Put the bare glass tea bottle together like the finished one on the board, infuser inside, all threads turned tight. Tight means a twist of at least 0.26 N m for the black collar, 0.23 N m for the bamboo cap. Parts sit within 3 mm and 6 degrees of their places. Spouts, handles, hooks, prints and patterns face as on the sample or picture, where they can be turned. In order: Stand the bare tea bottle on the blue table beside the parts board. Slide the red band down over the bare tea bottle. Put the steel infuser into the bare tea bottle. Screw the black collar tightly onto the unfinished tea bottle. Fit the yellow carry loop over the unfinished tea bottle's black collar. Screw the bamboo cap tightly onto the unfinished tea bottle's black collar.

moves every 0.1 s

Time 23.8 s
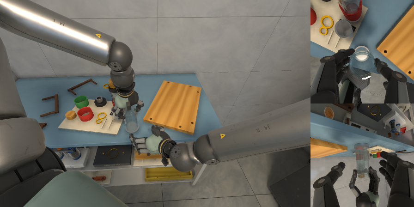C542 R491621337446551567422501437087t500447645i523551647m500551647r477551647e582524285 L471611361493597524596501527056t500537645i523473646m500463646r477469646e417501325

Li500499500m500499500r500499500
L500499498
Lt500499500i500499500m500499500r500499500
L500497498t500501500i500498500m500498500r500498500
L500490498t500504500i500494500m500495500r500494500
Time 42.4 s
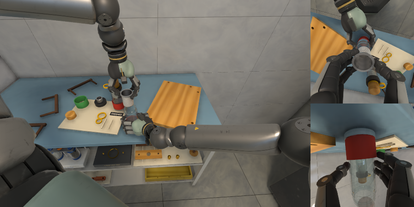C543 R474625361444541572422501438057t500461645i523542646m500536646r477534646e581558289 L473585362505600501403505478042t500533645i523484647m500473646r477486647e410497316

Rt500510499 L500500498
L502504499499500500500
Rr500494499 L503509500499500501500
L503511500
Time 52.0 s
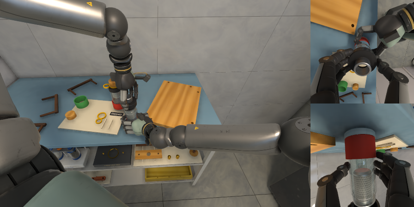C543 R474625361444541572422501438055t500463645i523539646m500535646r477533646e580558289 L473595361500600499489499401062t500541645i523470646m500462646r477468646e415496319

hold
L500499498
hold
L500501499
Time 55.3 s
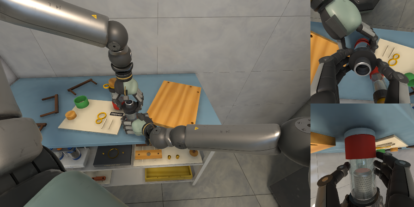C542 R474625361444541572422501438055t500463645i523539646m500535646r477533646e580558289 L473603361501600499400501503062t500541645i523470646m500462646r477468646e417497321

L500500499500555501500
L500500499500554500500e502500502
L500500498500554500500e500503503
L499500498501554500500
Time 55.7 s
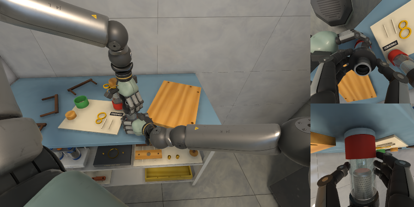C542 R474625361444541572422501438055t500463645i523539646m500535646r477533646e581558289 L473603361501600499426501568062t500541645i523470646m500462646r477468646e417498322

L499500499501555500500e503500501
L500500499500555501500e502502503
L500500499500555501500
L500500499501554500500e503500502
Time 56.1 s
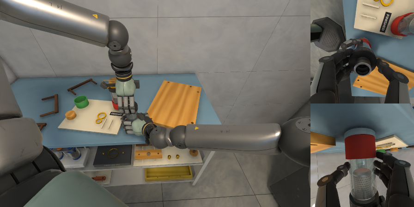C543 R474625361444541572422501438055t500463645i523539646m500535646r477533646e581557289 L473603361500600498510502600062t500541645i523470646m500462646r477468646e417497321

L500500499501554500500e500503503
L499500499501555500500
L499500499500555500500e501503503
L500500499500555501500e501503504
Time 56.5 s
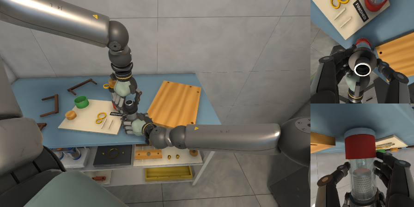C542 R474625361444541572422501438055t500463645i523539646m500535646r477533646e580558289 L472603361499600498579502561062t500541645i523470646m500462646r477469646e417497322

L500500500501554500500
L501500500501555500500e501502502
L501500499500554500500
L500500499500554500500e503498500
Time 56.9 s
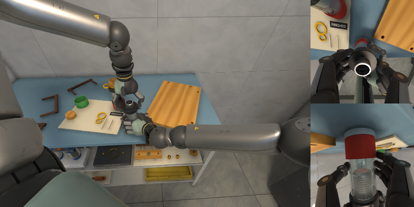C542 R474625361444541572422501438055t500463645i523539646m500535646r477533646e580558289 L473603362499600499600501494062t500541645i523470646m500462646r477468646e418497322

L500500499500555500500e498503502
L500500499500555500500e498505503
L500500499500553500500
L501500499500550500500
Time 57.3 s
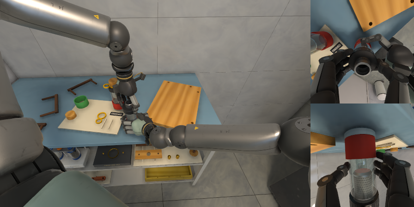C542 R474625361444541572422501438055t500463645i523539646m500535646r477533646e580558289 L473603362499600500557501418062t500541645i523470646m500462646r477469646e418497322

L501500499500542500500t500474495i500515497m500515498r500514497
L501500499500523500500t500491499i500505499m500505499r500505499
L500500499t500501500i500499500m500499500r500499500
L500500499500498500500
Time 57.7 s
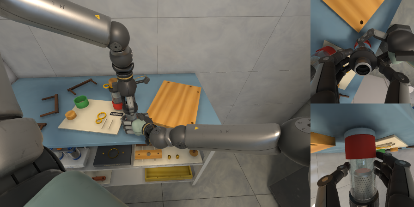C542 R474625361444541572422501438055t500463645i523539646m500535646r477533646e580558289 L473603362499600500530500405064t500543645i523470647m500462646r477468646e419495321

L500499499500496500500i500499500m500499500r500499500
L500499498500494500500t500500501i500499500m500499500r500499500
L500499498500490499500t500502500i500497500m500497500r500497500
Rm500479496r500480495 L499499498500473499500t500506500i500490500m500493500r500491500
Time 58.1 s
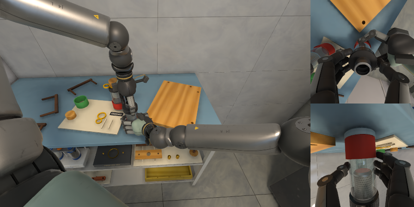C543 R474625361444541571422501438055t500463645i523539646m500535646r477533646e580557289 L473603362500600500544500410068t500545645i523467647m500459646r477465646e419495321

L499499498500455500500t500508500i500483500m500492500r500485500
L500499498500447500500t500506500i500487500m500495500r500489500e495511507
L500499498500446500500t500502500i500493500m500499500r500494500
L500499498500445500500t500499500r500499500
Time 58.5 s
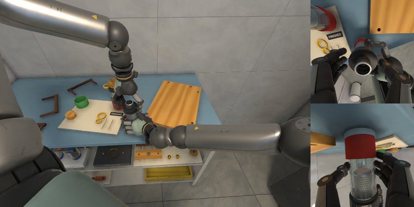C543 R474625361444541571422501438055t500463645i523539646m500535647r477533646e581557289 L473603361499600499595500468080t500551645i523454647m500453647r477454647e416499323

L500498498500446500500t500497500
L501498498500446500500
L501499498500445500500
L501499498501446500500e495510505
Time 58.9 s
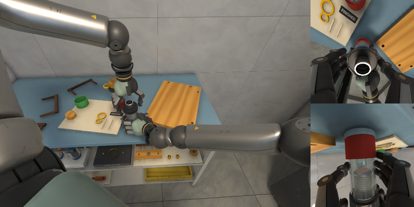C543 R474625361444541571422501438055t500463645i523539646m500535647r477533646e581558289 L473603361499600499588501547077t500548645i523454647m500454647r477454647e414502324

L500499498501445500500
L500500498500445500500
L501499498500446500500
L501499498500446500500
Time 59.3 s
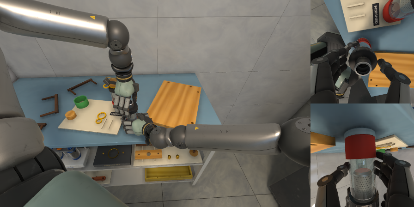C543 R474625361444541571422501438055t500463645i523539646m500535647r477533646e581557289 L473603361499600500535501594077t500548645i523454647m500454647r477454647e413505325

L502499498500446500500
L501499499500446500500e498509505
L501499499500446500500e500503502
L501499499501445500500
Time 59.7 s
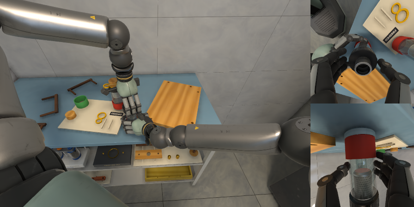C543 R474625361444541571422501438055t500463645i523539646m500535647r477533646e581557289 L473603361499600499446500584077t500548645i523454647m500454647r477454647e412507326

L501498499501446500500
L501499499500446499500
L501499499500446499500e501501502
L500499499500446500500e505494500
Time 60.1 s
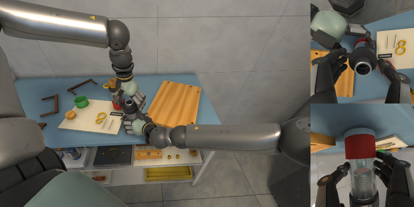C543 R474625361444541571422501438055t500463645i523539646m500535647r477533646e581558289 L474603361500600500402500519077t500548645i523454647m500454647r477454647e412508327

L500499499500445500500
L501499499500446500500
L500499499500446500500
L500499499500445500500e502498500
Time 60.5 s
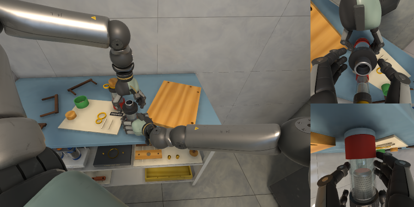C543 R474625361444541571422501438055t500463645i523539646m500535647r477533646e580558289 L473604361499600499419499441077t500548645i523454647m500454647r477454647e412508327

L500499499500445499500t500499500i500502500m500502500r500502500
L500498499501446500500t500495500i500505500m500505500r500505500
L499499499500450500500m500505500
L500499499500468500500i500505500m500505500r500505500
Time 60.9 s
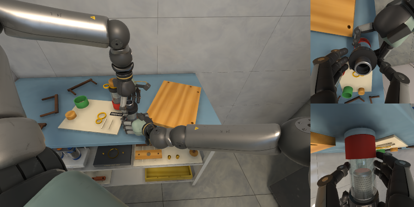C543 R474625361444541571422501438055t500463645i523539646m500535647r477533646e580558289 L473603362500600499481499402069t500545645i523458647m500458647r477458647e412508327

Lt500496500i500505500m500505500r500505500
L501499498500498500500t500495500i500505500m500505500r500505500
Lt500501500i500505500m500505500r500505500
Lt500501500i500505500m500501500r500505500
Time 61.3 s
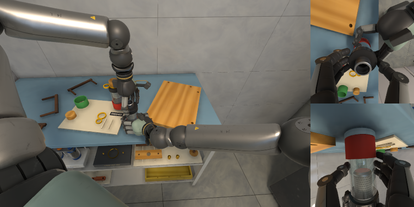C543 R474625361444541571422501438055t500463645i523539646m500535647r477533646e581558289 L473603362500600499486499401065t500543645i523462647m500461647r477462647e412509327

Li500505500r500505500
Li500505500r500505500
Li500505500r500505500
Li500505500r500505500
Lt500499500i500501500r500501500
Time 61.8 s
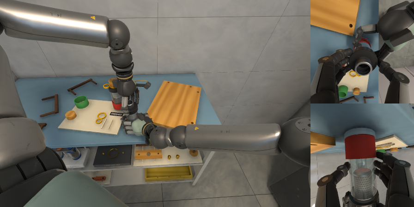C543 R474625361444541571422501438055t500463645i523539646m500535647r477533646e581558289 L473603362500600499486499401066t500545645i523468647m500461647r477468647e412509327

Lt500486499i500505499m500507500r500505499
Lt500473495i500511497m500513498r500511497
Lt500465491i500517496m500518497r500517496
Li500517496r500517496
Lt500466491i500519495m500520496r500519495
Lt500467491
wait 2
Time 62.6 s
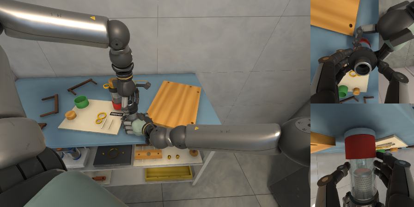C543 R474625361444541571422501438055t500463645i523539646m500535647r477533646e581558289 L473604362500600499485499401061t500541645i523469646m500462646r477469646e411509327

L501499499500513500500
L501499499500527500500
L501499499500540500500
L501499498500549500500
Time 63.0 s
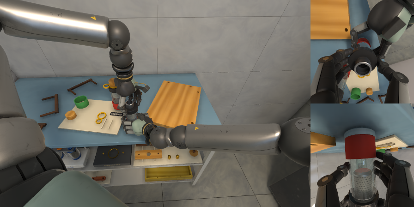C543 R474625361444541572422501438055t500463645i523539646m500535647r477533646e581558289 L473604362500600499452499412061t500541645i523469646m500462646r477469646e412507327

L501499498500554500500
L500499498500555501500
L500499498501555501500
L501499498500555500500
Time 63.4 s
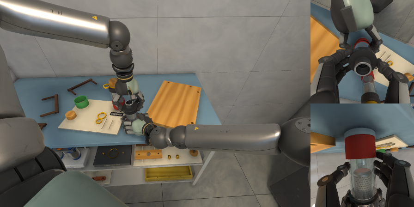C543 R474625361444541572422501438055t500463645i523539646m500535647r477533646e581558289 L473604361499600499406499466061t500541645i523469646m500462646r477469646e414504325

L501499498500554500500
L500499499500553500500
L500499498500555501500e505495499
L500499498500555501500
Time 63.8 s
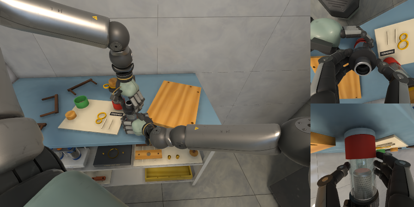C543 R474625361444541572422501438055t500463645i523539646m500535647r477533646e581558289 L473604361499600499416500554061t500541645i523469646m500462646r477469646e415501324

L500499498500555500500
L500499499500555500500
L500499499501555500500
L500499498501554500500e504495498
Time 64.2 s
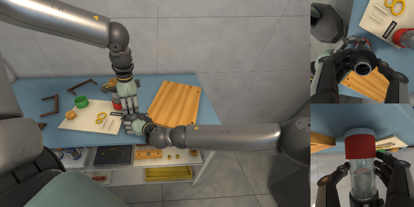C543 R474625361444541572422501438055t500463645i523539646m500535647r477533646e581558289 L473604361500600499482500598061t500541645i523469646m500462646r477469646e417498322

L500499498501555501500e500503502
L500499499500555501500
L499499500500554500500
L500499499500554500500e499502502
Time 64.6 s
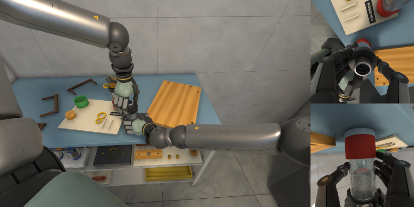C543 R474625361444541572422501438055t500463645i523539646m500535647r477533646e581557289 L473604361500600499559501580061t500541645i523469646m500462646r477469646e418496321

L500499499501555500500
L500499499501553500500e502499500
L500499499500544500500
L500499499500535500500e498505504
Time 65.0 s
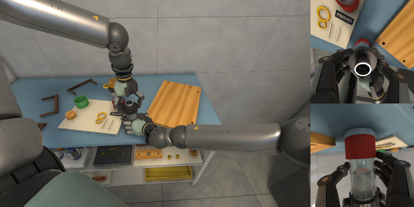C543 R474625361444541572422501438055t500463645i523539646m500535647r477533646e581557289 L473604361500600499598501517061t500541645i523469646m500462646r477469646e418496321

L500499499500531500500
L500499499500530500500e500502502
L500499499501529500500
L501499499500530500500
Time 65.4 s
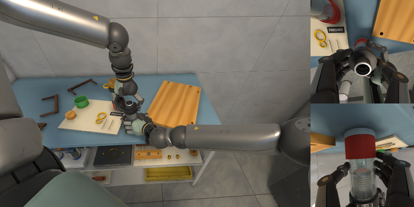C543 R474625361444541572422501438055t500463645i523539646m500535647r477533646e580558289 L473604361500600500597500478061t500541645i523469646m500462646r477469646e417497322

L501499499500531500500e501502502
L500499499500530500500e496507504
L500498499500530500500
L500499499500530500500
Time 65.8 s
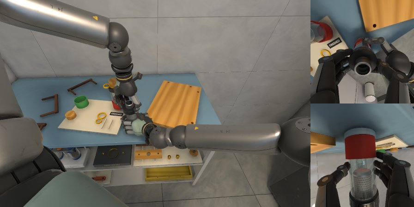C543 R474625361444541572422501438055t500463644i523539646m500535647r477533646e581558289 L473604361500600499574500432061t500541645i523469646m500462646r477469646e417498322

L501499499500530500500
L500499498500493500500
R500499499500499500500
L500498499
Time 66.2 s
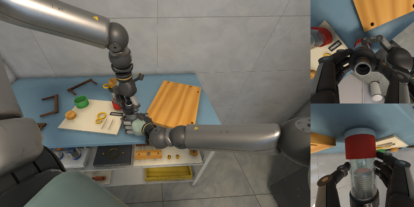C542 R474625361444541572421501438055t500463644i523540646m500535647r477533646e580558289 L473604361500600499570500429061t500541645i523469646m500462646r477469646e417497322

hold
hold
L501499499500507500500
L501499499500513500500
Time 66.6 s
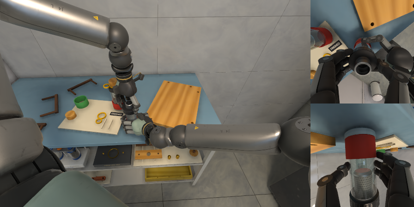C543 R474625361444542571422501438054t500463644i523540646m500535647r477533646e580557289 L473604362500600499568500426061t500541645i523469646m500462646r477469646e418497322

L501498498500514500500
L501499498500512500500
R500499498 L500499498500507500500
hold
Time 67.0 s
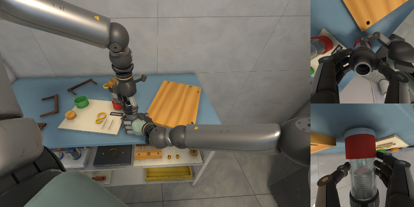C543 R474625361444542572421501439054t500463644i523540646m500535647r477533646e580558289 L473604362500600499555500417061t500541645i523469646m500462646r477469646e418496322

hold
L500498499500505500500
Rt500531491i500484497m500478495r500479494 L500498499500508500500
L501499499500506500500
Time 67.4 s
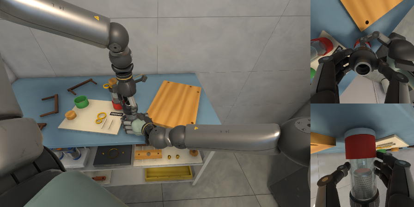C543 R474625361445542572421501439054t500463644i523540646m500535647r477533646e580558289 L473604362500600499552500415061t500541645i523469646m500462646r477469646e419496321

hold
hold
Lt500474494i500514497m500515497r500514497
L500498499500501500500t500491499i500505499m500505499r500505499
Lt500501500i500499500m500499500r500499500
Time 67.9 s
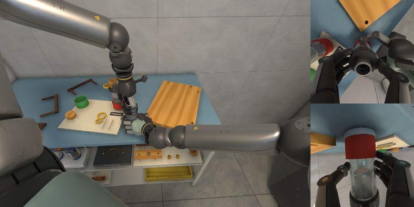C543 R474625361445542572421501439054t500463644i523540646m500535647r477533646e580558289 L473604362499600499550499414063t500542645i523469646m500462646r477469646e419496322

L501497498
L501492498i500499500m500499500r500499500
L501485498t500501500m500499500r500499500
L501475499t500502500i500498500m500497500r500497500
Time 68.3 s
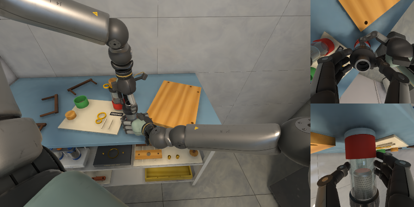C543 R474625361444542572421501438054t500463644i523539646m500535647r477533646e580558289 L473601361500600499550499413066t500544645i523467647m500460646r477467646e419495320

L500469498t500506500i500492500m500494500r500491500e499491490
L500474498t500508500i500486500m500492500r500486500e499494492
L500482498t500505500m500495500r500489500e501495495
L500491499t500502500
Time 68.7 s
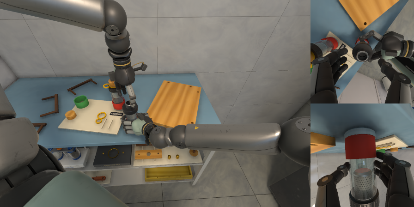C542 R474625361444542571422501438054t500463644i523539646m500535647r477533646e580557289 L473591362500600499549499413078t500550645i523457647m500454647r477456647e418491316

Lt500499500
hold
Lr500499500
Li500499500
Lt500504501i500492500m500496501r500492500
Lt500513503i500475499m500487502r500475499
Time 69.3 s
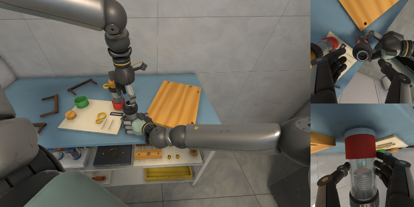C543 R474625361444542571422501438054t500463644i523539646m500535647r477533646e580557289 L473590362500600499549499413081t500551645i523450647m500451647r477450647e418491316

Lt500521502i500463494m500478501r500463494
Lt500519500i500455485m500477499r500455485
Lt500516498i500471487r500471487
Lt500510498i500483490r500483490
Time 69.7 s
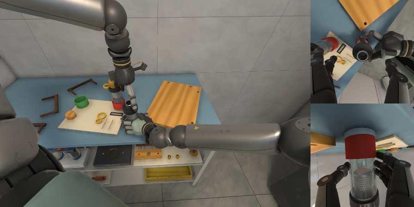C543 R474625361444542571422501438054t500463644i523539646m500535647r477533646e580557289 L473590362500600499549499413123t500569647i523407637m500428647r477407637e418491316

Li500491492r500491493
hold
L501497498500499500500t500499500m500501500r500495496
L502491498501493500500t500495500m500505500
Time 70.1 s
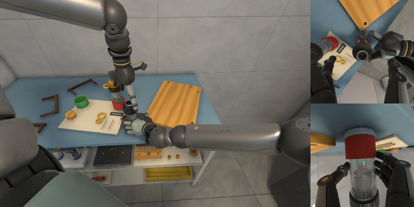C543 R474625361444542571422501438054t500463644i523539646m500535647r477533646e580557289 L473590362500600499551499414126t500575645i523398629m500427647r477398630e418491316

L502484498501485500500t500491500m500508500e496503501
L499480498502474499500t500490500i500499500m500510500e490508502
L494480500502463499500t500490499m500511499e489506499
L490485501502457500500t500492499m500511499e495500496
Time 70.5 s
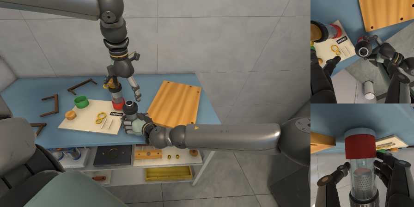C543 R474625361444542572422501438054t500463644i523539646m500535647r477533646e581558289 L472582362500600502583501444106t500563646i523396628m500440647r477397629e414492315

L489492501502455500500t500493499m500511499e496499496
L487497502503454501500t500494499m500510500e495502499
L485499503503454501500t500494500m500511501
L482501503502454501500t500493500m500512497e498502500
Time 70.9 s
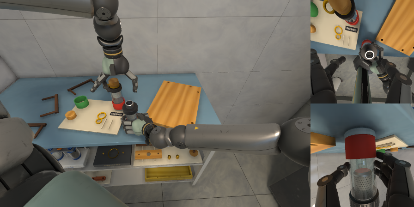C542 R474625361444542571422501438054t500463644i523539646m500535647r477533646e580558289 L466581364497600505600503502089t500557645i523397629m500450646r477397629e411493313

L480502503502454502500t500492500m500512491e503496497
L481502504502455503500t500491500m500512487e507493498
L481502504501454503500t500491498m500510487e505498502
L481503504501454502500t500491495m500504493e507497502
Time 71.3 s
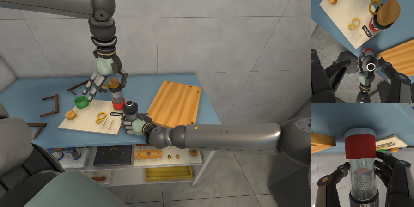C542 R474625361444542571422501438054t500463644i523539646m500535647r477533646e580558289 L457582366490600503575505566065t500549645i523397629m500466635r477397629e412492313

L481504504501455502500t500491492m500503496e508497502
L481504504500454503500t500491490e506501507
L482506504499453503500t500490488e508501508
L484507504499454502500t500496494e507502508
